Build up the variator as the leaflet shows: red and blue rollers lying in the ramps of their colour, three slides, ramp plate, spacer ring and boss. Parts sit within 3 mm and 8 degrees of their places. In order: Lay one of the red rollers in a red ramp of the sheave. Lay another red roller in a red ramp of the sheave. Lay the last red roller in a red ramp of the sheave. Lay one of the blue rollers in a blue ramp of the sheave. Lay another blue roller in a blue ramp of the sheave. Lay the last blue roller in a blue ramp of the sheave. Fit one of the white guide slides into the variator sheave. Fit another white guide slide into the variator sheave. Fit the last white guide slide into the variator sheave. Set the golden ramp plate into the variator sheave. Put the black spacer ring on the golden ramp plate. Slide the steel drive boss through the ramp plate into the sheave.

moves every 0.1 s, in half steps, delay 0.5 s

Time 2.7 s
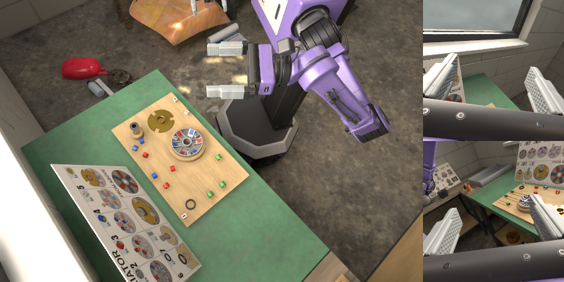C563 R508665451511507401402516490094e516640586 L505615343400507502501493600094e621668345

hold
B501500504
B505500514
B510500529
L499502496 B515501542
B519501554
R499500496 L502502496 B522501563
B525502569
R502500499 B526502574
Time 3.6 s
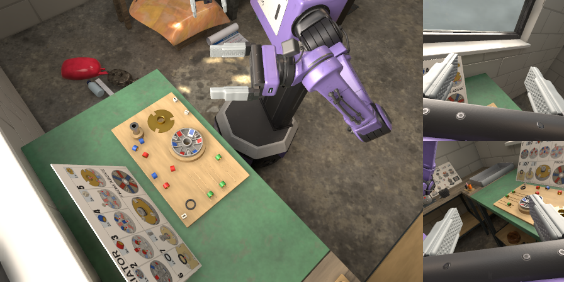C563 R508664449513507401402515488094e514640585 L507614341400507499498493600094e622668346

B526502574
L502500499 B526502571
B524502567
B521501560
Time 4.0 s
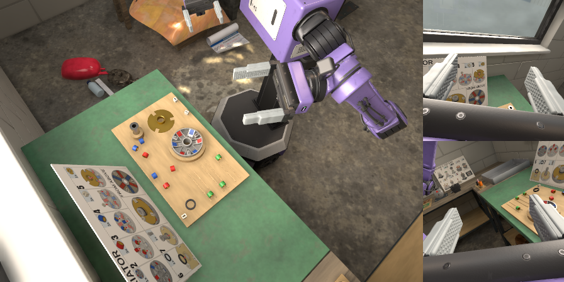C563 R505665432530507405405516471094e491640568 L523615325402507482482493598094e634669349

B518501550
L501498502 B514501538
B509500526
L497498503 B504500511
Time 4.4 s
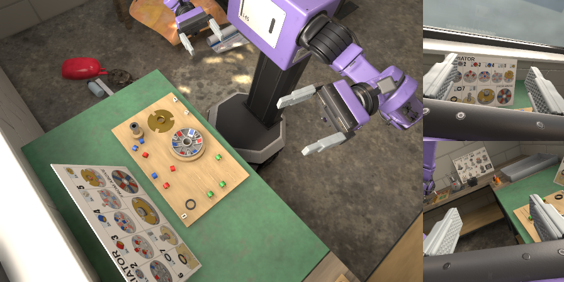C563 R507665409550507414414516451094e462640539 L547615309408507461461493592094e651669357

R499498504 L497498503
hold
hold
hold
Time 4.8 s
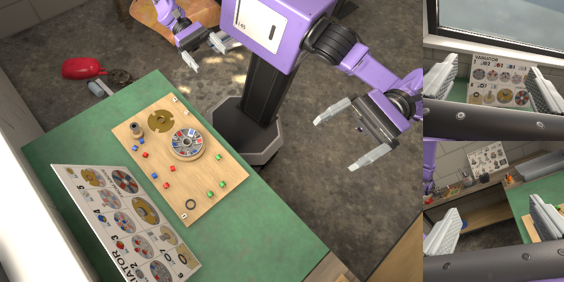C563 R510665395562507421422516440094e447640515 L564615301414507449448493585094e661669364

hold
hold
hold
R500496500 L500496500
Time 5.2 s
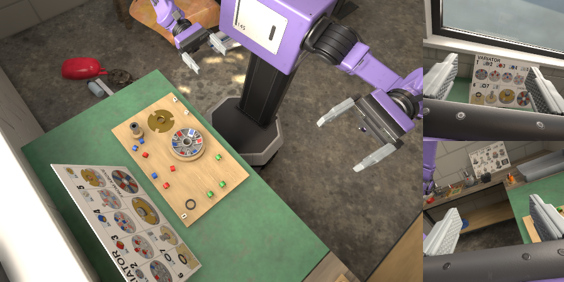C563 R510664395562507422422515439094e445640512 L565615301415507448447493585094e662668365

R500484500e500484500 L500484500e500484500
R500466500e500466500 L500466500e500466500
R500450500e500450500 L500450500e500450500
R500444502e500446500 L500444502e500446500
R500452502e500450500 L500452502e500450502
R500468500 L500468500e500466502
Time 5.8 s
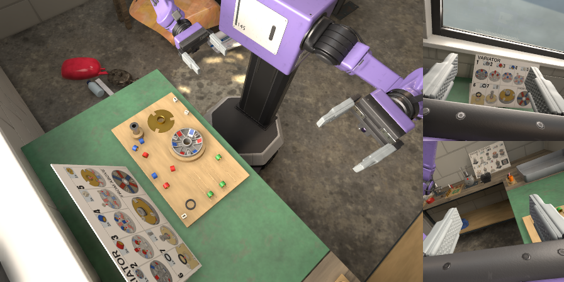C563 R510664395562507422422516439094e445640512 L565615301415507448447493585094e662668365

hold
hold
hold
hold
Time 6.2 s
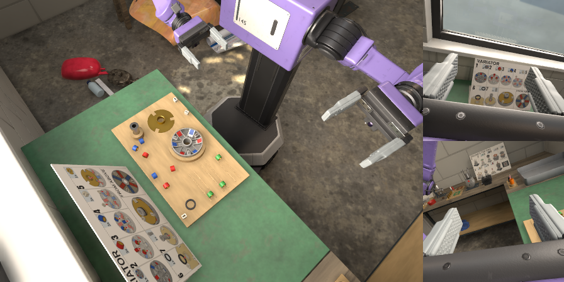C563 R510657394562507422422515439094e445633513 L565608301415507448447493585094e662661365

hold
L496504499499500496500
L491512498500502492500
L483522496499504484500e503478497
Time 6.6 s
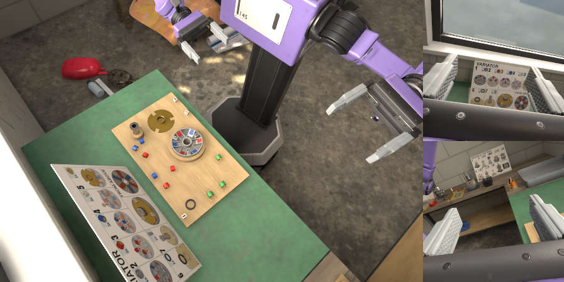C563 R510653394562507422422516439094e445628512 L565604301415507448447493585094e662657365

L476532493497506478500e503468495
L468542493498510472500e500462490
L460552494497514468500e497458486
L450562496499518465500e489456478
L442572498498522464500e486454472
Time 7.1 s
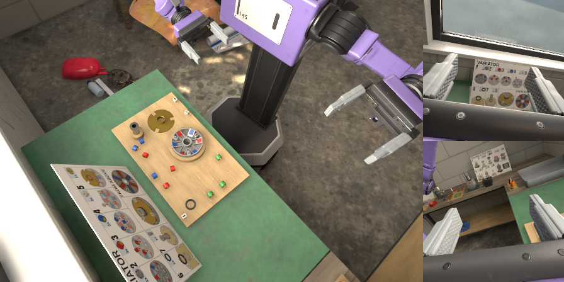C563 R510653394562507422422516439094e445628512 L564605301415509448448494585094e662657365

L435580504500526461500e476458466
L431588511500530463500e468464464
L426596518503534465500e463472461
L425602522505538468500
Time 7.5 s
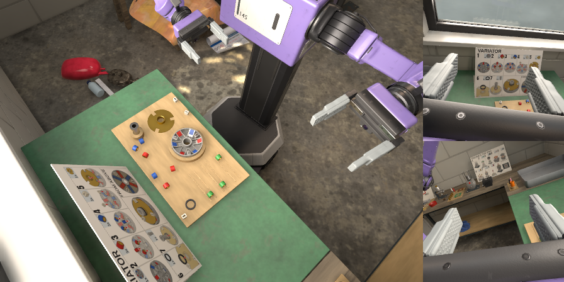C563 R510653394562507422422516439094e445628512 L559612300414522453453504588094e662651363

L426604528506540472500
L431604533509540477500e456492458
L439602538510540481500e459500462
Re500502502 L445598540512538487500e456526465
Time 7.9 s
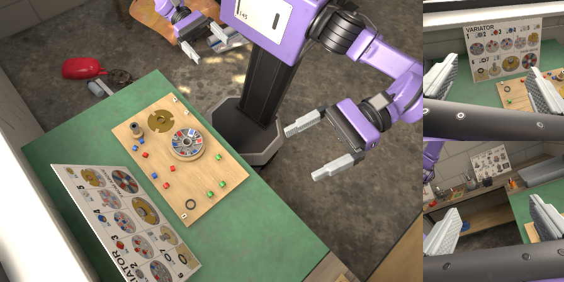C563 R510653394562507422422515439094e445628512 L548626301415541466469513594094e658644358

Re500500498 L454588541512534491500e460534468
L459584539513530495500e462538474
L465580538516528497500e467538479
L474566530514522499500e474534485
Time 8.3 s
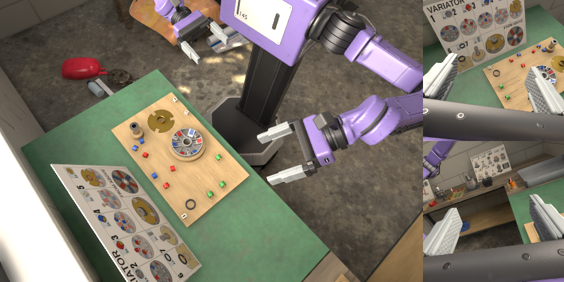C563 R510653394562507422422516439094e445628512 L535643306418555488494512599094e651640351

L482544522510516500500e481526490
L489528517506510501500
L496516509
hold
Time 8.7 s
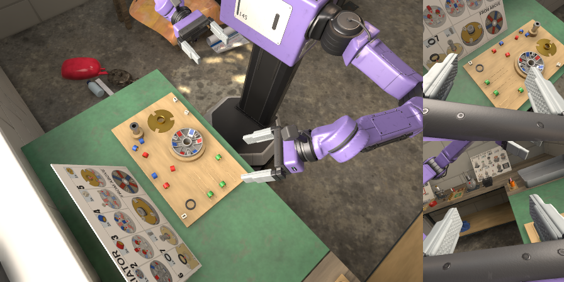C563 R510653394562507422422516439094e445629512 L528658312420560507514506599094e644644346

hold
hold
hold
hold
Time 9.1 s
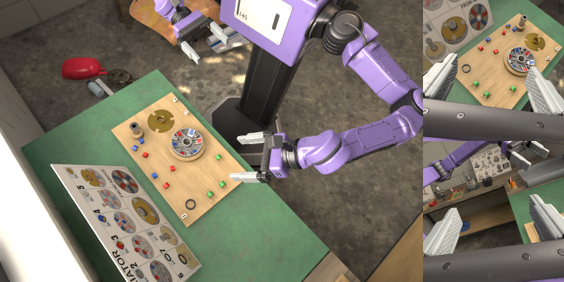C563 R510653394562507422422516439094e445629512 L525665316422559518523500597094e641649344

R493498495500502500500
R483498485498508502500
R464496473497516505500
R444494461496524509500
R422494453499532513500
R403496449501538516500
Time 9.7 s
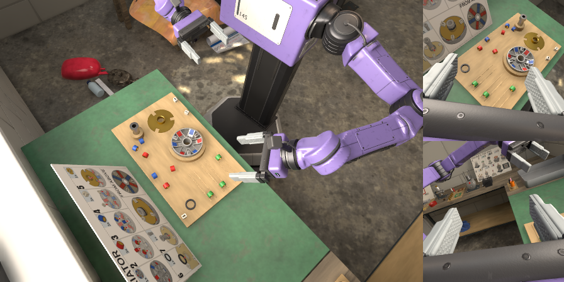C563 R510653394562507422422516439094e445629512 L525666316422559519523500597094e641649344

R383502452506542517500
R367510461512544520500e501540514
R355518474519544521500e502544520
R353528491527538521500e503548524
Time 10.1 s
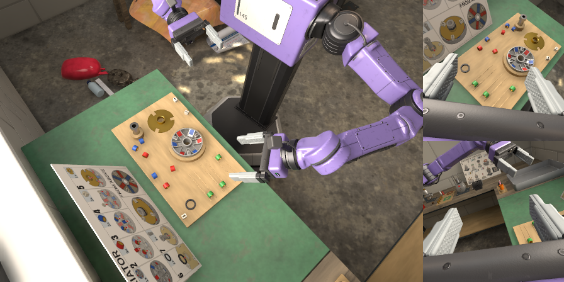C563 R504653390554508416416512447094e445631512 L525666316422559519523500597094e641649344

R357536510532532518500e508542527 Le500496500
R369540530536524515500e510534528 Le498498500
R386540543537516512500e513528530 Le498500500
R405538553537508508500e514520528
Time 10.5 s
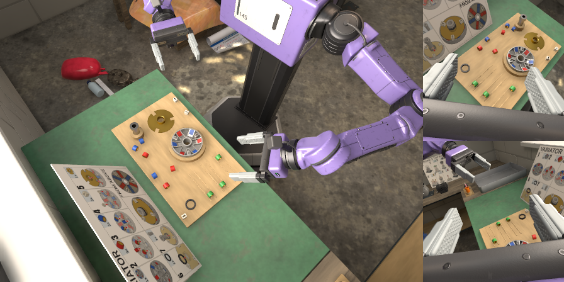C563 R484653382531516406405504469094e444636513 L525666316422559519523500597094e641649344

R425534559534500507500e512516526 Le500504502
R443526559531494503500e513510524
R460518554525490501500e512508520
R473510545518490498500e509504514
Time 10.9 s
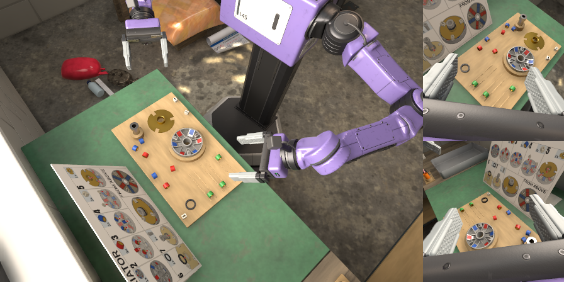C563 R461659384512535407401499486094e445643517 L525666316422559519523500597094e641649344

R484506532512492499500e506504511
R490502521508494500500
hold
hold
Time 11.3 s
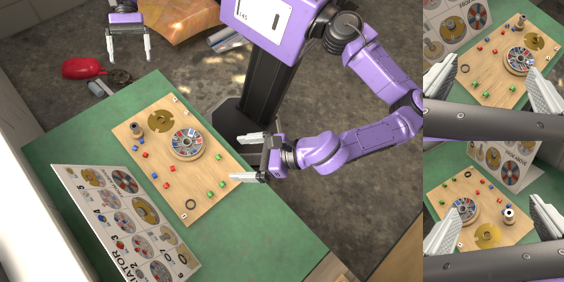C563 R448665394511553416401498486094e448646522 L525666316422559519523500597094e641649344

hold
hold
B504500500
B514500500
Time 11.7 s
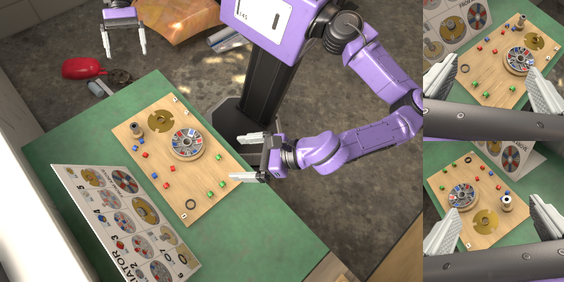C563 R445666399515559421402499482094e449647525 L525666316422559519523500597094e641649344

B522500500
B520500500
hold
L503496505
R511492512
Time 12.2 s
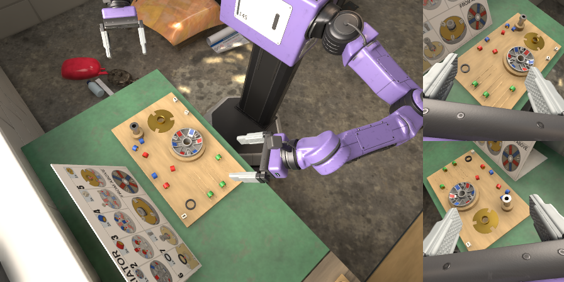C563 R445665399515559421402499481094e449647524 L524666316422559518523500597094e640649344

hold
hold
hold
hold
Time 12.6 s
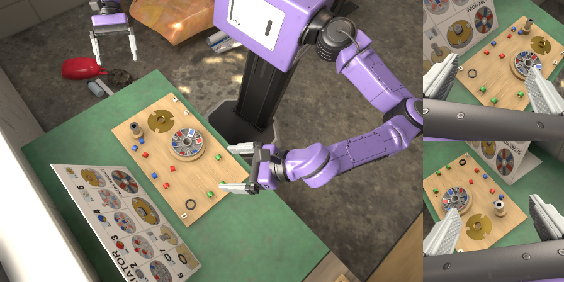C563 R439667392515560421402500481094e444647519 L518667309422560519523499597094e636649338

hold
hold
hold
hold
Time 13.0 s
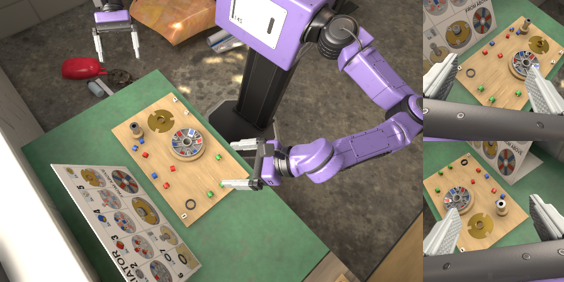C563 R440666394515559421402499481094e444647519 L520666311422559518523500597094e636649339

L491508504
L480516512500502500500
L460532523500504500500
L439548532500506498500
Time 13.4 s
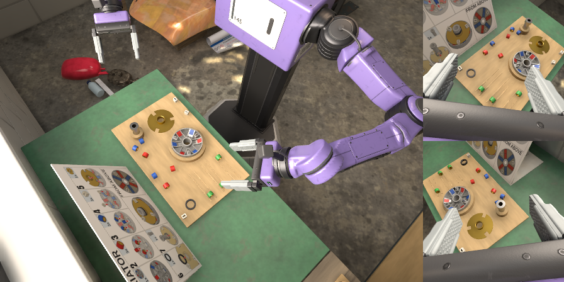C563 R440666394515559421402499481094e444647519 L520666311422559519523500597094e636649338

L421562540500506498500
L410572546500508498460
L404574549500508500460
L403576552500508500460
